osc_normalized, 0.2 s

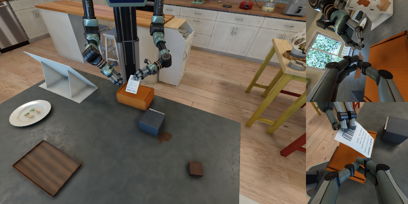R 491 -123 919, 18 60 -78, 96 -29 0, 0, tips 0 -3 144, 12 5 146, -12 5 146. L 498 -28 943, 24 -93 -28, -45 15 -88, 0, tips 0 7 144, 12 -3 145, -12 -6 146. Base. Camera 1261 -140 1469, -69 21 -69, 26 96 3

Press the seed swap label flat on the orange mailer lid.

[0.000, 0.000, 0.000, 0.000, 0.000, 0.000, 1.00, 0.000, 0.000, 0.000, 0.000, 0.000, 0.000, 0.000, 0.000, 0.000, -0.004, 0.014, -0.050, 0.000, 0.000, 0.000, 0.99, 0.000, 0.000, 0.000, 0.000, 0.000, 0.000, 0.000, 0.000, 0.000, 0.000, 0.000, 0.000]
